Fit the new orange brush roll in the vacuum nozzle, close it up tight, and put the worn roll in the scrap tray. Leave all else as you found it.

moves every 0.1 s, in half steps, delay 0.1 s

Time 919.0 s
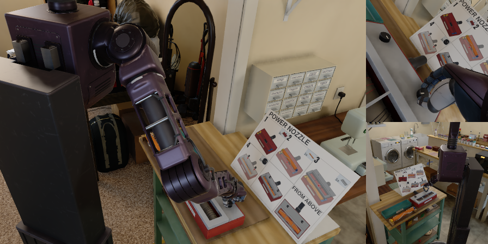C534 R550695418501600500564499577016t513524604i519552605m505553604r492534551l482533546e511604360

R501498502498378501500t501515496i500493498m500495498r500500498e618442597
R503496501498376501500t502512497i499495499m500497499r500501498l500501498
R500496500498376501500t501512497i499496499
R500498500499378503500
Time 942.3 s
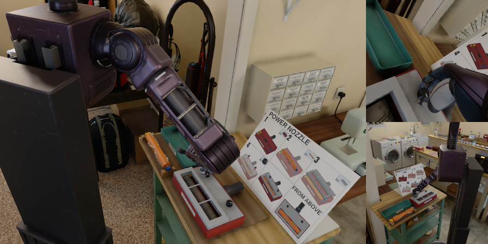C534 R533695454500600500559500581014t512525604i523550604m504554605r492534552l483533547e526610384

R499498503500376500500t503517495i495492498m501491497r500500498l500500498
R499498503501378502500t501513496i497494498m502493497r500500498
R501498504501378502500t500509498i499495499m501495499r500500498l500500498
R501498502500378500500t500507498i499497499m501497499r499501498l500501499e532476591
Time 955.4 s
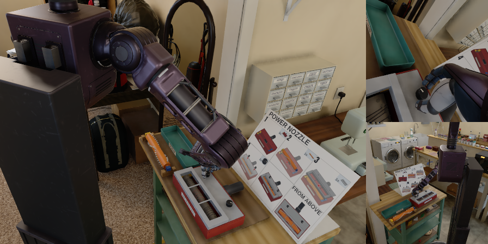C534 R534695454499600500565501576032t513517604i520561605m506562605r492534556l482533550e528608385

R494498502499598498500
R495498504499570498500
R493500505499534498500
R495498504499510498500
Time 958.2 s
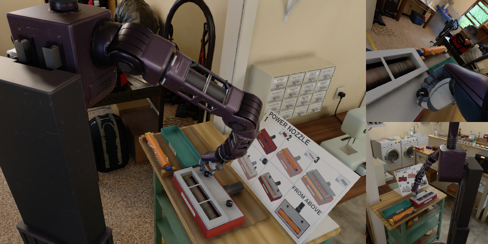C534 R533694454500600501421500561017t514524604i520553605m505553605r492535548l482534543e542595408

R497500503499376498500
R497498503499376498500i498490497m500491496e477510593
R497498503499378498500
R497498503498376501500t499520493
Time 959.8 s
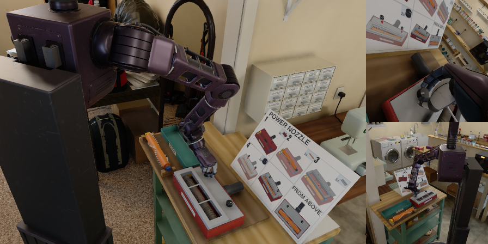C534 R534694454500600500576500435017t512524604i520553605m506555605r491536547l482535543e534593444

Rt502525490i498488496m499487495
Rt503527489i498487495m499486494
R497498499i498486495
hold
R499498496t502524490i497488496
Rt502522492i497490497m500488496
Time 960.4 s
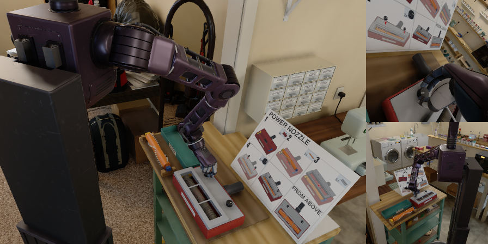C534 R534694454500600500577500436016t512525604i521552605m505554605r491536547l482535543e534593444

Rt502519493i497491497m500490496
Rt502517494i498492497m500491496
Rt501515496i499493498m499493497
R497498497t501513496i499494498
R497498497500502500500t500507498i499497499m500497499
R497498497500506500500t500501500i499500500m501500500
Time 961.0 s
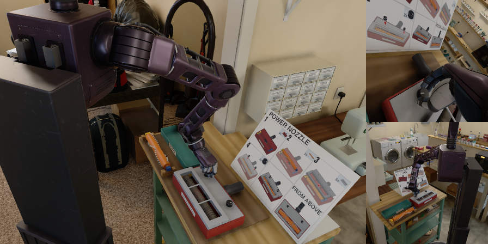C534 R534694454500600500577500436017t512524604i520553605m505554605r491536547l482535543e535593444

R497498497500520500500t500498500i500502500m501502500
R497498499500538500500t500497500i500504500m500504500
R497498499499564498500t500494500i500507500m500507500r500500501l500500501
R498498501499590498500m500505500r501497503l500498504
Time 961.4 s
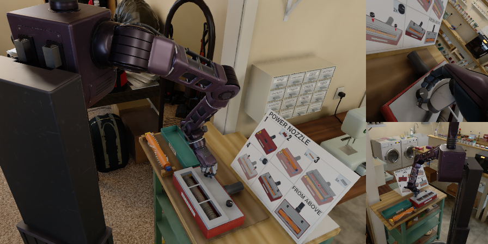C534 R534694454499600500564500423023t512521604i520556605m506557605r491536547l482535543e535593444

R498498501500608500500t501497500m500503500r500498505l500499503
R498500501502616499500r500499503l501499505
R497500499500614500500r500500502
R499498498500616500500r500500502l501499503
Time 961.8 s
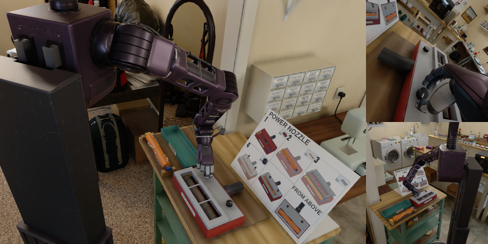C534 R534694454500600500497500400032t513517604i520561605m506561605r491534551l482533547e534596441

R498498501500616500500l500499502
R498498501502614499500t500501500r500500502l500500501
R497500499502616499500r500500502l500500501
R499498498501614502500
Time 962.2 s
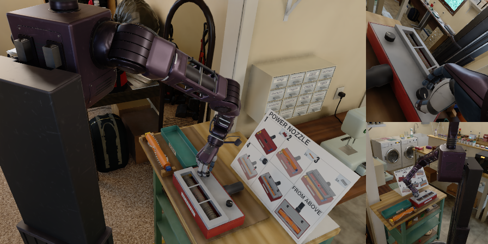C534 R533694454500600500427500432031t513517604i520561605m506561605r492534553l482533550e535599435

R499500498501616502500r500500502
R497498499500616500500
R497498497502616499500
R496498500502614499500
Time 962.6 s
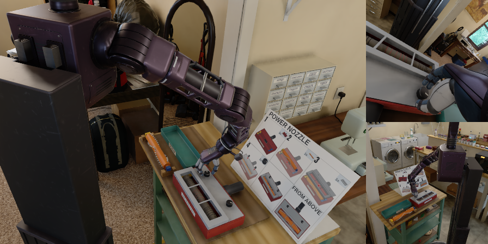C534 R534694454500600499400500504031t513518604i520561605m506561605r492534556l482533550e539599422

R497498499502616499500
R496498500502616499500
R495498498502614499500
R494500500502614499500
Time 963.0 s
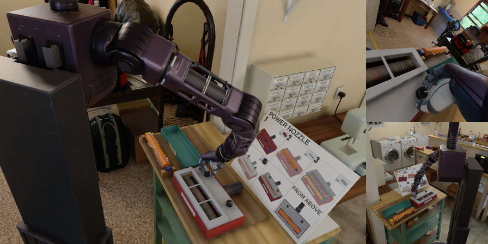C534 R534694454500600500432500574031t513518604i520561605m506561605r492534556l482533550e542595406

R494500500502614499500
R494500500500614500500
R495498498500614500500
R496498500500614500500
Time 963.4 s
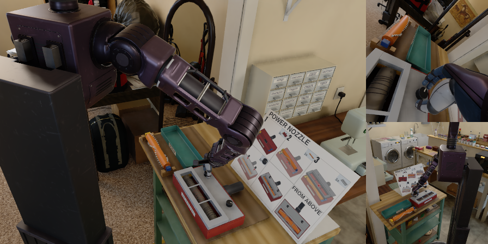C534 R534694454499600499504501600031t513518604i520561605m506561605r492534556l482533550e539596393

R496498500501614497500
R494498502501616497500
R494500502501608497500
R494500502499594498500e441560513
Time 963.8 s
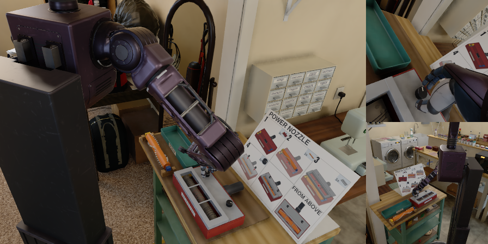C534 R534694454499600500574501568031t513518604i520561605m506561605r492534556l482533550e528607384

R494498502499566498500
R495496504499534498500
R495498504
hold
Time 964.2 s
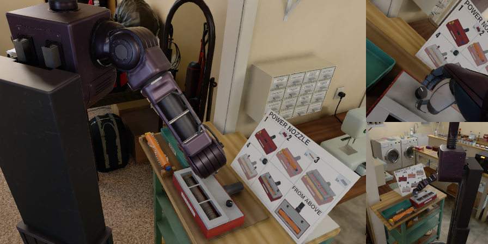C534 R534694453499600500594501534031t513518604i520561605m506561605r492534556l482533550e519616386

hold
hold
R497500503
R498500505
R498500505
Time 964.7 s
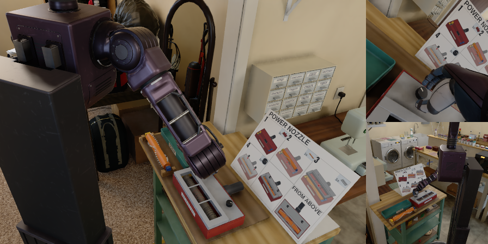C534 R533694454500600500594500534031t513518604i520561605m506561605r492534556l482533550e519617387

hold
hold
hold
R499500503500498500500t500505500i500495500m500495500
hold
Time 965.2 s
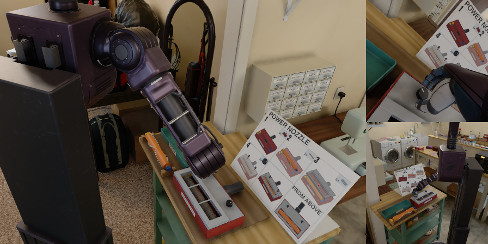C534 R533694454500600500594500535031t513518604i520561605m506561605r492534556l482533550e519617387

R498500501500498500500i500495500m500495500
R498500501500498500500t500504500i500495500m500495500
R498500501500494500500t500506498i499498499m500498499r500500499
R498500501500488500500t502525491i498489496m499489495r500500498l500500498
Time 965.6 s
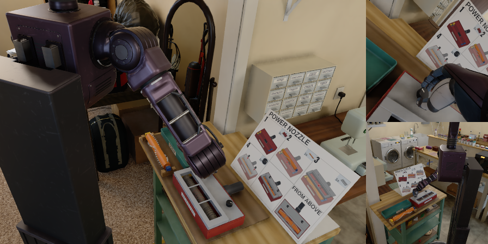C534 R533694454500600500593500536020t513522605i520555605m506555605r492534556l482533550e519617387

R498500501500476500500t505540478i497481492m499481490r500500497
R501500502499460498500t507544471i497477489m499478487l501500498
R501498502500432500500t506544471i497476489m498476487r500500498l501501498
R501498502500406500500t506542473i497478490m497477488r500500498
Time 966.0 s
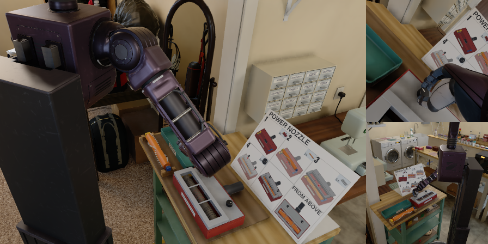C534 R533695454500600500584500554015t514526604i520553604m505555604r492533553l482533548e521614386

R503498501500392500500t504538478i497481492m500479490r500500498l500500498e567434506
R501498502500386500500t503533483i498484494m501484493r500500498l500500498
R500500504500386500500t500526488i498488496m501487494r500500498
R498500505501388502500t499520493i496493498m500491496r500500498l500500498
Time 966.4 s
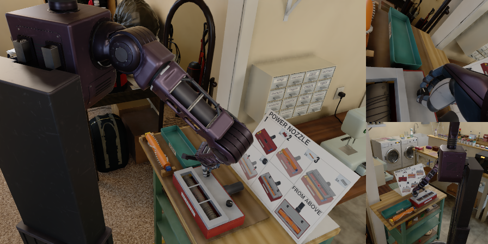C534 R533694454500600500526500596015t515526604i522552604m505554605r492533550l482533546e533603386

R500498504501388502500t498514496i498496499m500493498r500501498
R501498504500386500500t498511497i499498500m500496499l500501498e536470585
R501498504500388500500t499510497i500499500r500501499
R500500504498388501500t498511497r500501499
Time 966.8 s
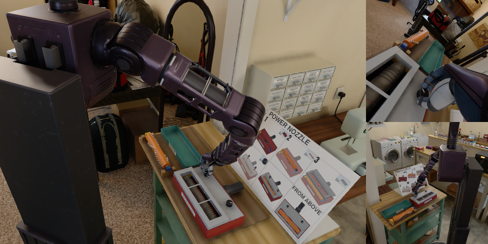C534 R533694454500600501453499588017t514523604i520553605m505554605r492534548l482534543e542594399

R500500504498388501500t499515496i499496499m500495498
R500500504499386498500t499522492i499492497m500491496r499501499
R500500504499386498500t500526490i498489496m500489495l500501500
R498498505500386500500r500501499
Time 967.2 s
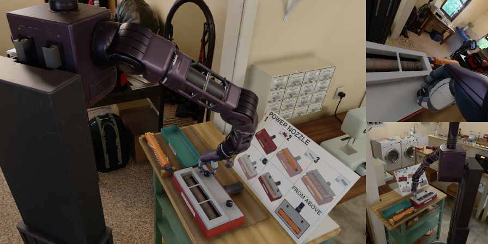C534 R533694454500600501405500532016t514524604i520553605m505554605r492535547l482535543e542596414

R498498505498386501500
R496498506499388498500
R496498506499386498500t499523491i499491497
R496498506500386500500t499521492m499490496
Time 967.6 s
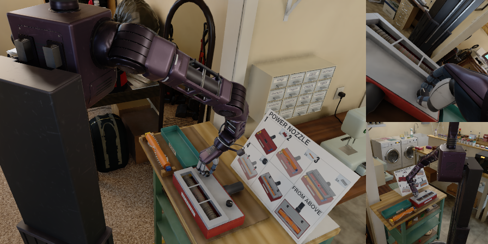C534 R534694454500600500409500458016t514525604i520553605m505554605r492536547l482535543e538598428

R496498506500386500500t498520492i499492497m499491496
R495498504500388500500t498519494i498493498
R495498504499400498500t498517494m500492497e492486540
R494498502500418500500t499518494m501491496
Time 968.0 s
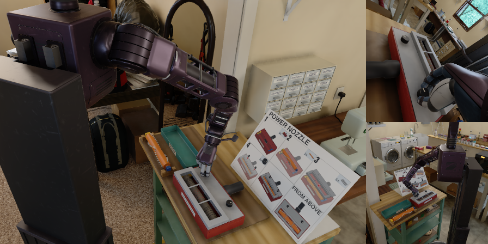C534 R534694454499600500463500407016t513525604i520553605m504555605r492536547l482535543e535598438

R494500502500450500500
R494500502500478500500i499492497m500490496
hold
Rt500520493i499491497m499489496
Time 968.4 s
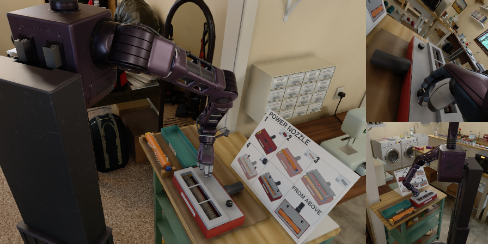C534 R534694454500600499492499400017t512525604i520553605m505555605r492536547l482535543e534596442

Rt500522492m500488495
Rt500511497i499495499m500494498
Rt500499500i499500500m500499500
Rt500497500i500502500m500502500
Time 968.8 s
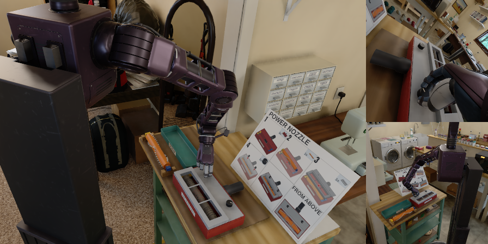C534 R534694454500600499492499400017t513525604i520554605m505555605r492536547l482535543e534596442

Rt500496500i500504500m500504500
Rt499489500i500511500m500511500r500500501l500500501
Rt500478500i501525500m500522500r500497503l500498504
R497482499500506500500t500470499i499529500m500530500r500498505l500499503
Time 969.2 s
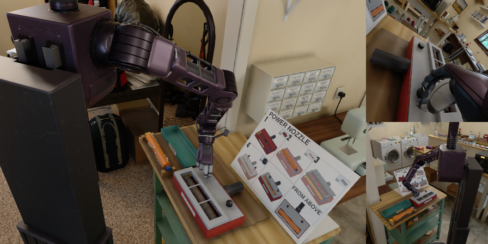C534 R533694454500600500492500400033t512517604i520562605m505563605r492536547l482535543e534596442

R499454498500518500500i499521499r500499503l501498504
R499446498502544499500i499511498r500500502l500500502
R499466496500576500500r500501503
R496490495500602500500l500500501
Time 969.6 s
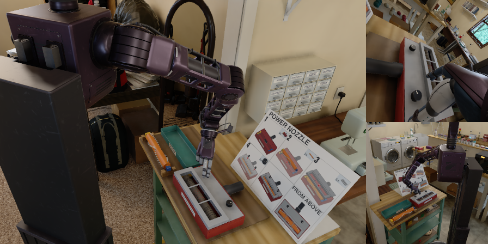C534 R533687454500600500473500404081t513490603i520586605m505589605r492534552l482533548e538591439

R496498495500612500500r500500503l500500501
R497500497500614500500
R499500496500614500500l500500501
R499500496500614500500r500500501l501499502
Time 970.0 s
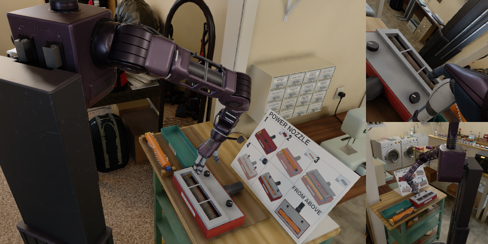C534 R533687454500600500414500448081t513490603i520588605m505590605r492534555l481534549e541592430

R496498495503614501500
R496498495503614501500e519482422
R498498494502614499500
R498500494500614500500
